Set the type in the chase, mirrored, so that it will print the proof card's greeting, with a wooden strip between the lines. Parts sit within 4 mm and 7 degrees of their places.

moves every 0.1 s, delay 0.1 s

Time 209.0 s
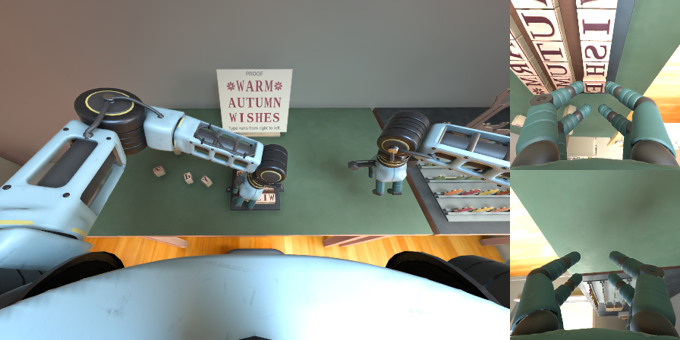C561 R596617304539592496513499599039t518473631i519527631m481528631r481473631e625547253 L489633301460592502500502400025t518520631i519478631m481488628r481513628e438557306 E500560

L500505498
L500503498
hold
hold
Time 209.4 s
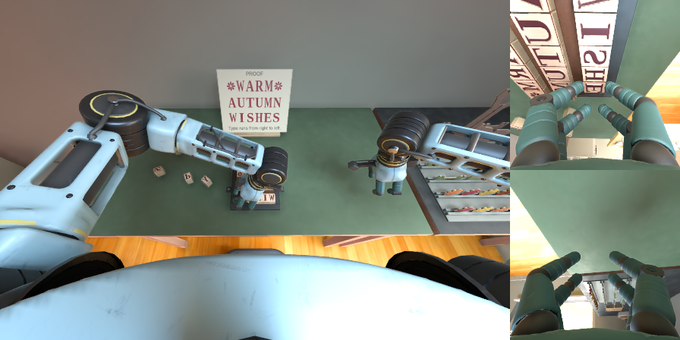C561 R596617304539592496513499599039t518473631i519527631m481528631r481473631e626547253 L489635300460592502500502400025t518520631i519478631m481488628r481513628e439558306 E500560

hold
Lt500497499i500505499
Lt500501500i500501500
Lt500502500i500498500m500498500r500502500
Lt500503500i500496500m500496500r500504500
hold
Lt500502500
Lt500501500
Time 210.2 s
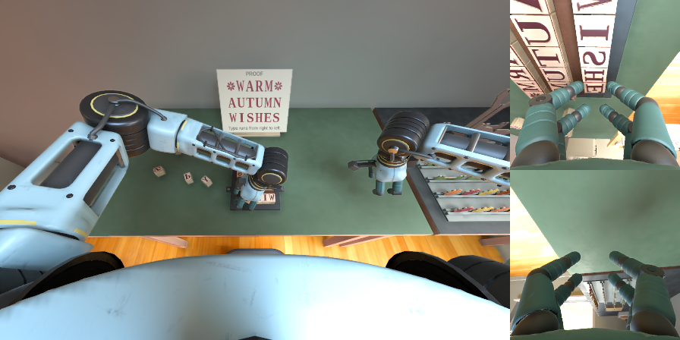C561 R596617305538592496513499599039t518473631i519527631m481528631r481473631e625547253 L489635300460592502500502400030t518523631i519477631m481485629r481515629e439558306 E500560

Li500496500
L499497500
L499492499i500495500
L499486499i500495501
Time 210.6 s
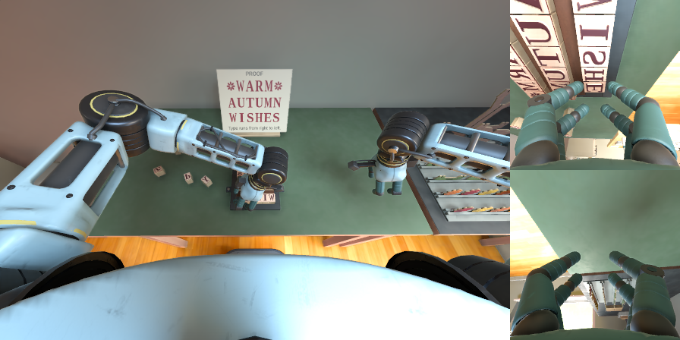C561 R596617305539592496513499599039t518473631i519527631m481528631r481473631e625547253 L489634300460592502500502400031t518524631i519476630m481484629r481516629e439558306 E500560

L499479499i500496501
L492477501500495500500t500504500i500496501m500492502r500508502
L479480504500486500500i500499500m500490502r500509502e477487499
L463485509499475500500i500501500r500509502
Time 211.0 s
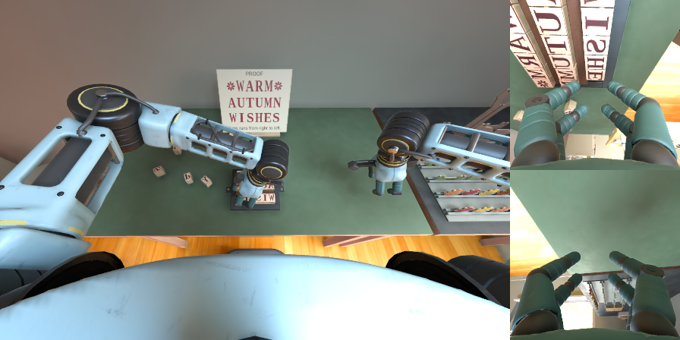C561 R596617304538592496513499599039t518473631i519527631m481528631r481473631e625547253 L488628301460592501503502400038t518526631i519471631m481481629r481519629e437555306 E500560

L449490514499464500500m500494501r500506501
L439494517499456500500i500501500
L433497518500451500500
L431498519500449500500
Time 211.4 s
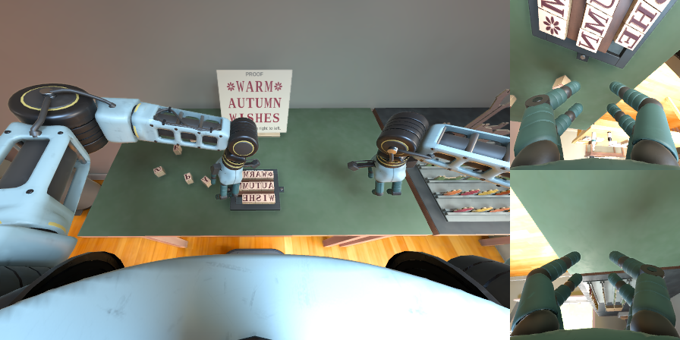C561 R596617304538592496513499599039t518473631i519527631m481528631r481473631e625547253 L471625305465592483543500410039t518528631i519472631m481474631r481526631e421553303 E500560

L430499520500449500500m500499500e440496466
L431500520500449500500r500501500
L431500521500448501500
L431500522500448501500
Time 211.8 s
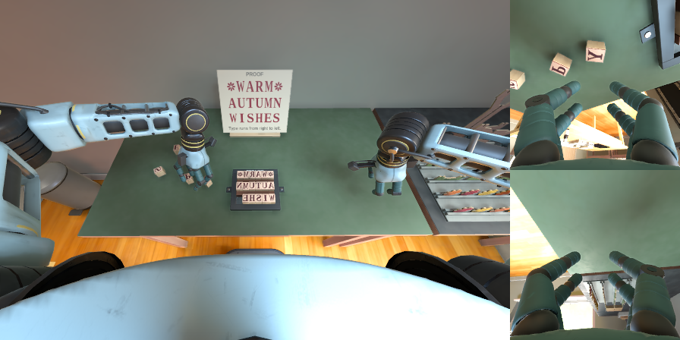C561 R596617304538592496513499599039t518473631i519527631m481528631r481473631e626547253 L449625312481592466587500451039t518528631i519472631m481473631r481527631e399552292 E500560

L431500523500448501500
L433501523500450500500
L437503522500453500500
L445507520500458501500
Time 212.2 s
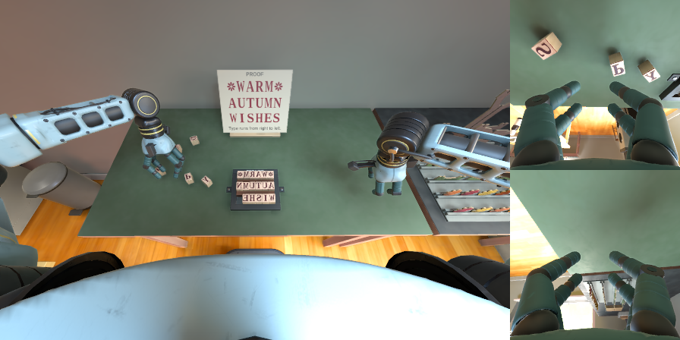C561 R596617304539592496513499599039t518473631i519527631m481528631r481473631e626547253 L426625320504592461599500510039t518528631i519472631m481473631r481527631e387553280 E500560

L455512517501466501500e493502489
L469513511501477501500e497502495
L483509506501488501500e499500498
hold
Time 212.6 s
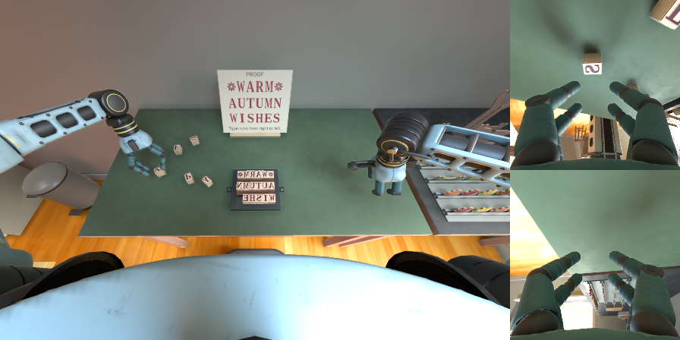C561 R596617304539592496513499599039t518473631i519527631m481528631r481473631e626547253 L412629326519592465589500546039t518528631i519472631m481473631r481527631e384554275 E500560

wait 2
L501499499500500500500
hold
L500501499
L501508499
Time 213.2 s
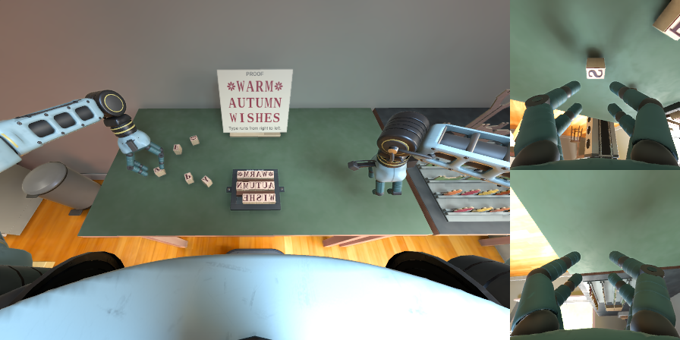C561 R596617304539592496513499599039t518473631i519527631m481528631r481473631e626547253 L411629327519592466588500548039t518528631i519472631m481473631r481527631e384553275 E500560

L502516499
L502519499
L501517499
L500512499
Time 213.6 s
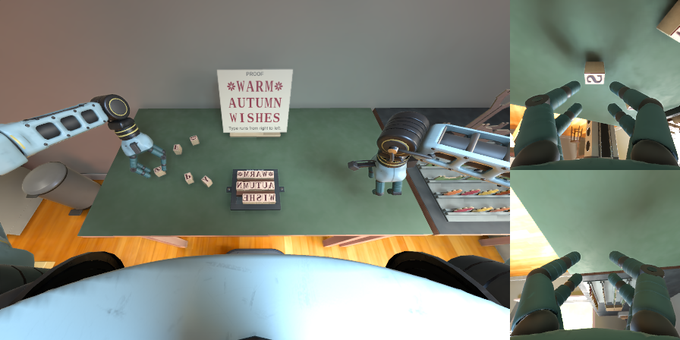C561 R596617304539592496513499599039t518473631i519527631m481528631r481473631e626547253 L412633327519592465588500548039t518528631i519472631m481473631r481527631e384555276 E500560

L500506499t500495500i500505500m500504500r500496500
hold
Lt500495500i500505500m500504500r500496500
L500500499t500495500i500505500m500504500r500496500
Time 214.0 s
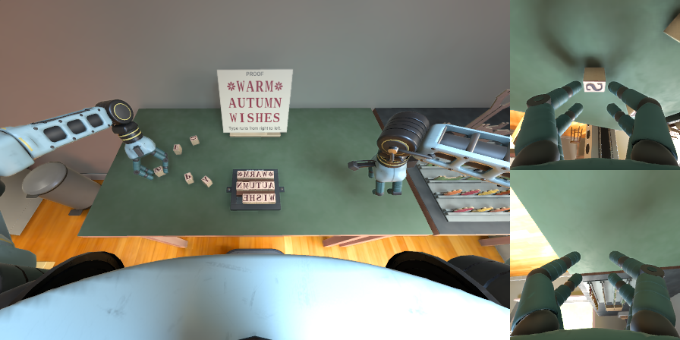C561 R596617304539592496513499599039t518473631i519527631m481528631r481473631e626547253 L412636327519592465588500548033t518524631i519475631m481475631r481525631e385556276 E500560

Lt500495500i500505500m500504500r500496500
Lm500504500r500496500
Lt500499499i500502499m500501500r500499500
Lt500496499i500508498m500504499r500496499
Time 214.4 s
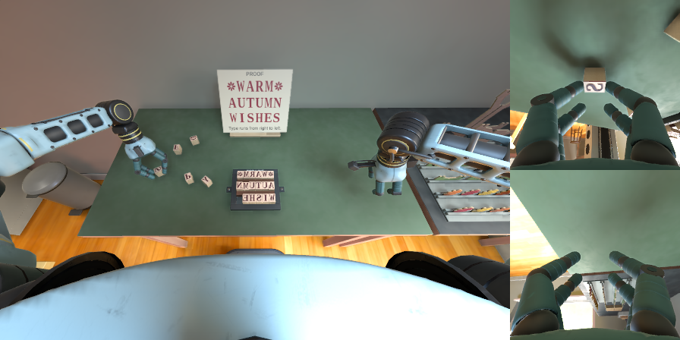C561 R596617304539592496513499599039t518473631i519527631m481528631r481473631e626547253 L412636327519592466588500548027t518521632i519478632m481480631r481521631e385556276 E500560

L500499499t500494498i500510497m500506498r500494498
L500492499t500493498i500510497
L500484499m500505499r500495499
L500474499i500510497
L502467498500501500500
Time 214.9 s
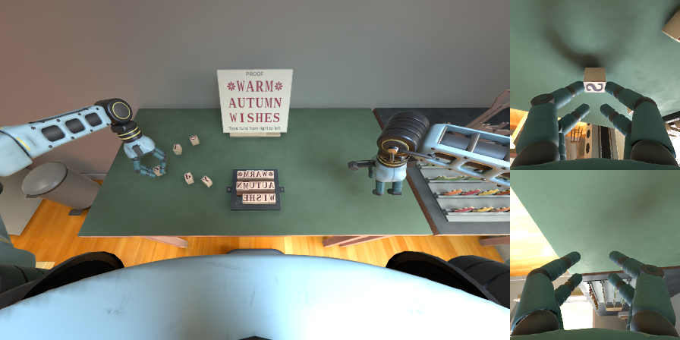C561 R596617304539592496513499599039t518473631i519527631m481528631r481473631e626547253 L412634326519592466588500548025t518520631i519479631m481485629r481515629e385555276 E500560

L512467494500509500500
L524472489500519500500
L538480483500531500500
L548485478500540500500e511494517
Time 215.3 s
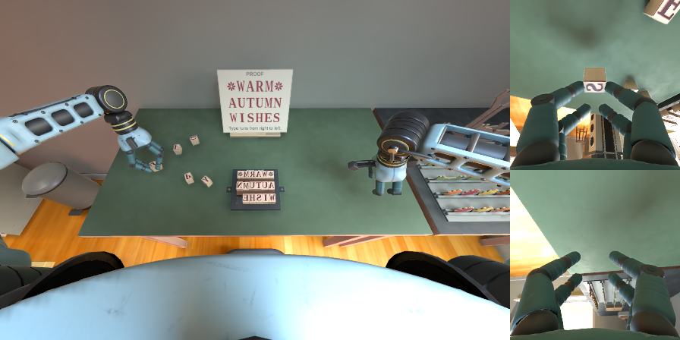C561 R596617305539592496513499599039t518473631i519527631m481528631r481473631e626547253 L415624325516592464592500540025t518520631i519479631m481487629r481513629e383552274 E500560

L556492475499547500500e516493523
L559496474499550500500
L561498474499551500500
L562499474499551499500
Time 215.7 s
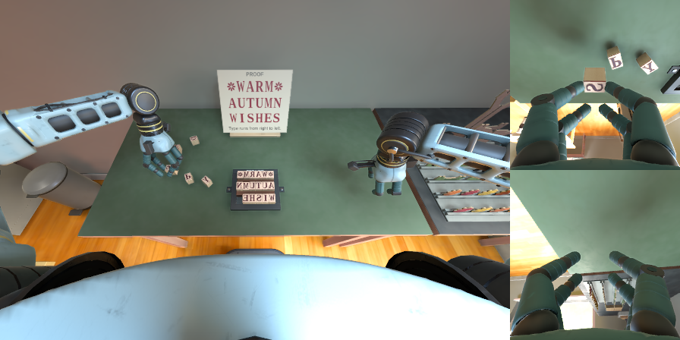C561 R596617304539592496513499599039t518473631i519527631m481528631r481473631e626547254 L432621317496592461600501490025t518520631i519479631m481487629r481513629e388551281 E500560

L562499475500552499500
L562500475500552499500e546498537
L563500476500552499500
L562500477499551500500
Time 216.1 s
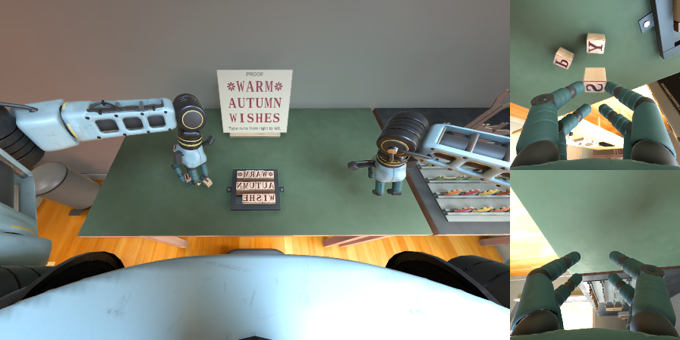C561 R596617304539592496513499599039t518473631i519527631m481528631r481473631e626547253 L453620309474592471575501434025t518520631i519479631m481487629r481513629e400551293 E500560

L560502478499549499500
L557505480500545499500
L548510483500538499500
L537514487500529499500
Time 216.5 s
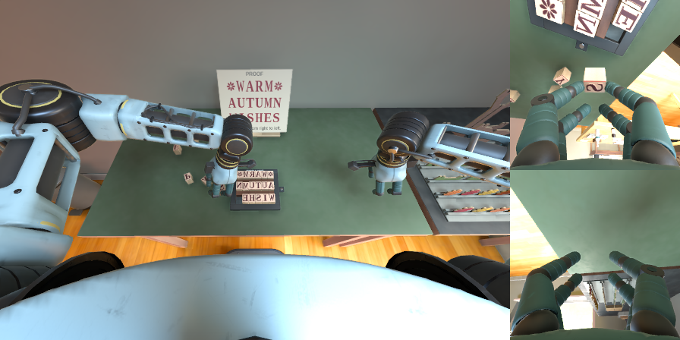C561 R596617304539592496513499599039t518473631i519527631m481528631r481473631e625547253 L473621302462592490526500404025t518520631i519479631m481487629r481513629e420551303 E500560

L522512491500518499500
hold
hold
hold
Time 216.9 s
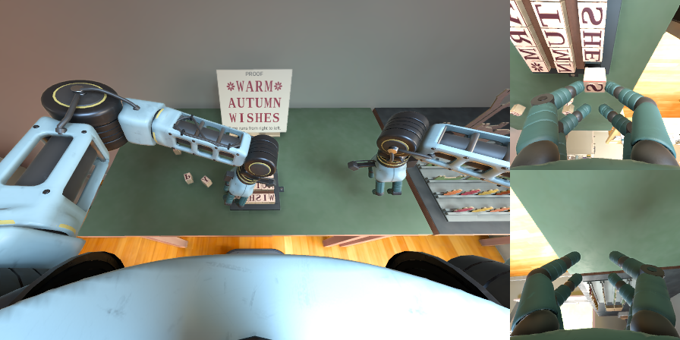C561 R596617304539592496513499599039t518473631i519527631m481528631r481473631e625547253 L483625299460592500500500400025t518520631i519479631m481487629r481513629e431553306 E500560

hold
hold
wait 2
L498500500
hold
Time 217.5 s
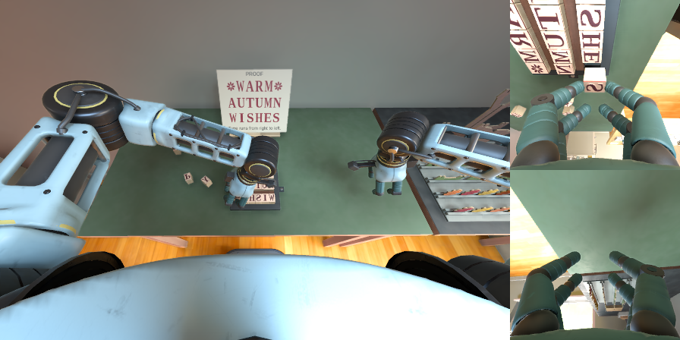C561 R596617304538592496513499599039t518473631i519527631m481528631r481473631e625547253 L483625299461592500500500400025t518520631i519479631m481487629r481513629e431553305 E500560

L498500499
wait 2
L499499499
hold
L499503500
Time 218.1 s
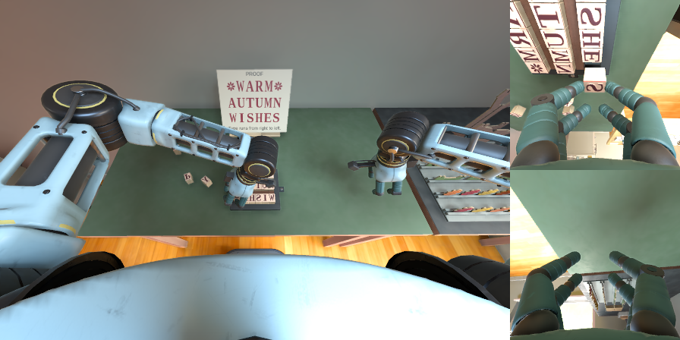C561 R596617304539592496513499599039t518473631i519527631m481528631r481473631e625547253 L482625299461592500500500400025t518520631i519479631m481487629r481513629e431553305 E500560

L499509501501501500500
L499514501
L500515500
L500513500
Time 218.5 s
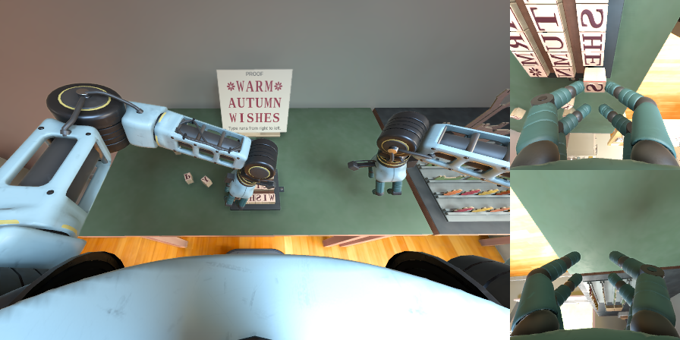C561 R596617304539592496513499599039t518473631i519527631m481528631r481473631e625547253 L483628300461592501499501400025t518520631i519479631m481487629r481513629e431554305 E500560

L501508501
L501504501
L500502502
L500503501
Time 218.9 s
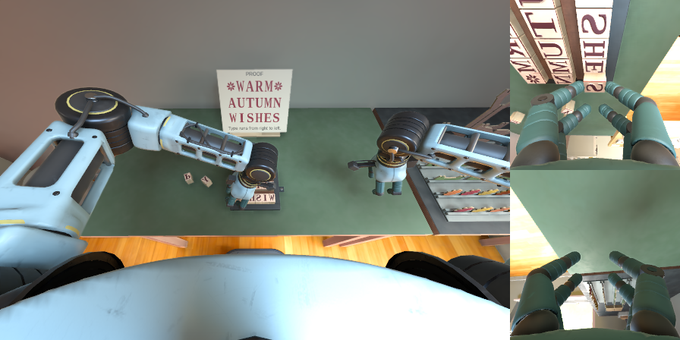C561 R596617304539592496513499599039t518473631i519527631m481528631r481473631e625547253 L483631300461592501499501400025t518520631i519479631m481487629r481513629e432556305 E500560

L499505500
L499507499
L499507498e504501500
L499506498
